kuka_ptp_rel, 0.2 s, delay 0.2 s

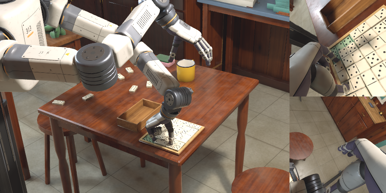R joints 90 14 -76 86 -126 91 -113, 625 17 374, 0 0 -100, 100 0 0, 96, tips 15 -12 123, 21 106 124, 4 106 125, -13 107 122, -28 104 102. L joints 65 4 -93 51 85 -98 -157, 524 57 28, 12 -6 -99, 89 -44 13, 38, tips 16 -11 124, 15 -83 125, 7 -44 64, -10 -43 56, -22 -41 51. Torso joints 735. Base. Camera 687 -1289 983, -14 86 -49, 99 13 -5

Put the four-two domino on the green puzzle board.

L: PTP_REL {A1 0.43, A2 0.87, A3 0.34, A4 1.97, A5 0.23, A6 -0.64, A7 1.04}
L: GRIP(39.0)
L: SET_middle({middle_x 0.0, middle_y 0.4, middle_z 3.2})
L: SET_ring({ring_x 0.1, ring_y 1.7, ring_z 2.6})
L: SET_little({little_x 0.1, little_y 0.4, little_z 2.9})
